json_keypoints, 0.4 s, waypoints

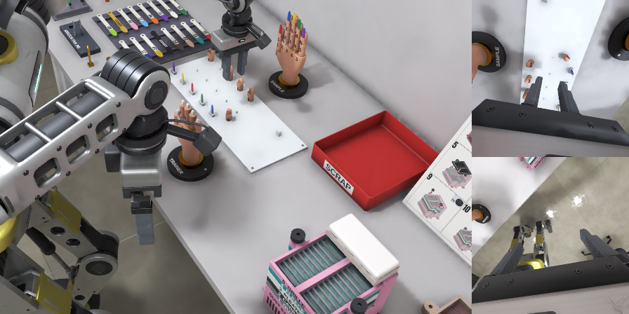R 296 -274 1157, 0 0 -100, 0 -100 0, 110. L 490 320 920, 0 0 -100, -89 -45 0, 32. Base. Camera 334 -767 1758, 11 68 -72, 99 -10 6
{"right": {"points": [295.8, -274.0, 1277.0, 296.0, -208.9, 1157.0, 295.8, -338.9, 1156.9]}, "left": {"points": [489.9, 320.2, 1039.6, 466.8, 308.2, 919.7, 512.8, 331.4, 919.6]}, "base": [0.0, 0.0, 0.000]}

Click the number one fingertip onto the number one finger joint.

{"right": {"points": [295.9, -274.0, 1276.8, 296.0, -208.9, 1156.8, 295.8, -338.9, 1156.8]}, "left": {"points": [519.9, 387.4, 978.5, 497.2, 375.3, 858.5, 543.0, 398.9, 858.5]}, "base": [-0.1, -0.1, 0.000]}
